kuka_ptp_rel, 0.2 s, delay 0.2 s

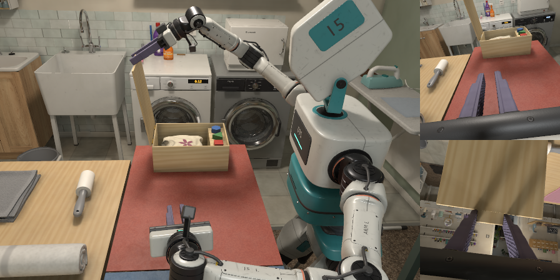R joints 121 39 -85 68 -100 70 26, 702 -273 432, 84 8 -54, -10 100 0, 50. L joints 85 71 -82 78 -21 74 -82, 512 268 204, 17 -94 -31, -98 -17 0, 20. Torso joints 316. Base. Camera 446 893 773, -2 -87 -50, -100 0 3

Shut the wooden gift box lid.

R: PTP_REL {A1 -0.69, A2 2.65, A3 1.09, A4 2.84, A5 1.02, A6 -1.70, A7 -1.60}
R: GRIP(47.8)
